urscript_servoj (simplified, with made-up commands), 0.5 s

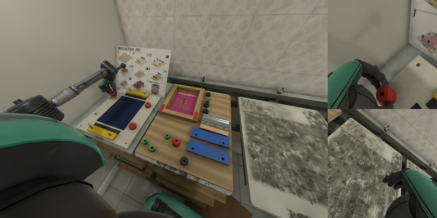R joints 13 42 15 126 43 -94 14, 448 -328 956, 1 -2 -100, 100 -1 1, 96, tips 15 -12 123, 21 106 124, 4 106 125, -13 107 122, -28 104 102. L joints 39 71 -28 75 36 -86 84, 455 680 857, -1 -1 -100, -3 -100 1, 30, tips 15 -24 124, 24 -69 125, 6 -69 125, -10 -43 56, -22 -42 51. Torso joints 230. Base. Head 30 38. Camera 120 71 1286, 60 38 -71, 49 -87 -5
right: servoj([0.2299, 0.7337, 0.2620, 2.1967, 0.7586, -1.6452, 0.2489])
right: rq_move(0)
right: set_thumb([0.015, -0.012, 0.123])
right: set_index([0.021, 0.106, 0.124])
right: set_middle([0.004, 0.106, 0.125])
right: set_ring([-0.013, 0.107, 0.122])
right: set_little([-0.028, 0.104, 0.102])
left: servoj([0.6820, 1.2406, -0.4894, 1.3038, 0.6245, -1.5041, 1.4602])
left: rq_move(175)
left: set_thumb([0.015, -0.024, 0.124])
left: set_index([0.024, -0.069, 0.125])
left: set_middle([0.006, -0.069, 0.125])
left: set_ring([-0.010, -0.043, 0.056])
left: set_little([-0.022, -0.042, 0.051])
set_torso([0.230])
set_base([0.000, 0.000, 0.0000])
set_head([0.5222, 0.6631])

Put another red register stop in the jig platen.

right: servoj([0.2307, 0.7338, 0.2610, 2.1961, 0.7586, -1.6452, 0.2491])
left: servoj([0.6879, 1.2294, -0.4957, 1.2973, 0.6114, -1.5007, 1.4614])
left: rq_move(214)
left: set_thumb([0.016, -0.040, 0.120])
left: set_index([0.023, -0.060, 0.123])
left: set_middle([0.006, -0.060, 0.122])
left: set_ring([-0.010, -0.044, 0.055])
left: set_little([-0.021, -0.041, 0.051])
set_base([0.000, 0.000, 0.0003])
